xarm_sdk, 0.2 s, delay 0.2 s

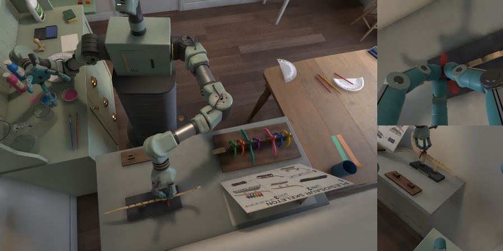R 266 -362 260, 74 67 -7, 65 -74 -18, 142, tips 0 -82 147, 71 41 147, -71 41 147. L 681 121 143, 57 12 -81, 28 -96 5, 2, tips 0 14 146, 6 -3 146, -6 -5 144. Base. Camera 796 158 1017, -43 6 -90, 3 100 5
right.set_servo_cartesian([266.2, -362.2, 260.0, -110.9, -78.6, -27.5])
right.set_gripper_position(850)
right.move_thumb(0.0, -81.8, 146.7)
right.move_index(70.7, 40.8, 146.7)
right.move_middle(-70.7, 40.8, 146.7)
left.set_servo_cartesian([681.4, 120.8, 143.2, 176.2, -35.3, 18.7])
left.set_gripper_position(15)
left.move_thumb(0.0, 13.5, 145.8)
left.move_index(5.7, -2.8, 145.6)
left.move_middle(-6.3, -4.5, 144.1)
base.move(0.0, 0.0, 0.0)

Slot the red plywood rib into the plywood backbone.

right.set_servo_cartesian([266.2, -362.0, 260.0, -111.3, -78.7, -27.1])
left.set_servo_cartesian([681.4, 120.6, 131.6, 176.2, -35.3, 18.8])
left.set_gripper_position(0)
left.move_thumb(-1.0, 2.5, 139.8)
left.move_index(-0.3, 5.2, 140.6)
left.move_middle(1.7, 1.5, 138.1)
base.move(0.0, -0.1, 0.0)
